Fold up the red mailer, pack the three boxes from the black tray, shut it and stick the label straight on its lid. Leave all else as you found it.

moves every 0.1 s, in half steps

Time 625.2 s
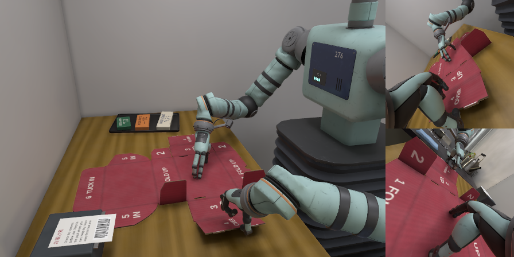C524 R508617439498600498472497404081t514492603i518586605m503586605e555593519 L524610375492599511555514417028t512490591i513434591m505464562e608576334

Rt499505501 L484452562t503495498
L484468558e472504511
L491490534t503495499
Rm502501502
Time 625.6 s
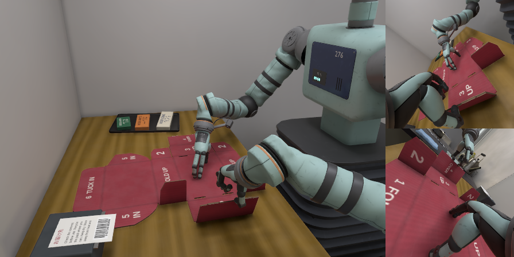C524 R508617439498600498472497404081t513493603i518586605m503586605e555593519 L522602384492599511554513417023t514485589i513434591m505464562e603574335

L498506504t502499500
hold
Lt502501501
L498508508502502500500t501498501i500503500
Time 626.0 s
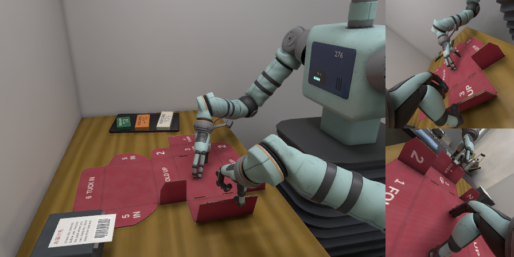C524 R508617439498600497472497404081t513493603i518586605m503586606e555593519 L522602384492599511555514417022t514484589i513434591m505464562e603574335

Rm502500500 L499514526502508500500t500497501i500505500
L501520542500514500500
L499524542500518500500t501497502i500505500
L495524534502518498500i501505500
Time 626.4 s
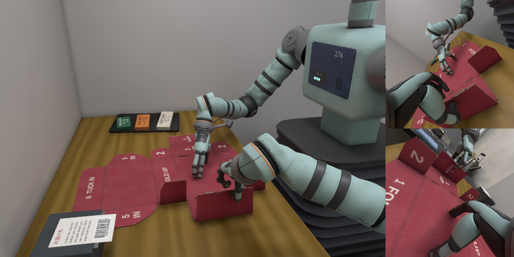C524 R508617439498600498472498404081t514493603i518586605m503587605e554593519 L522605391493599512547513413016t513480590i514439591m505464562e599576337

Rm502500501 L496504518502518500500t500504501i500505500
L498498506500518502500i501505500
L500496498500516500500t500503500i501505500
L500496496500514500500i500505500
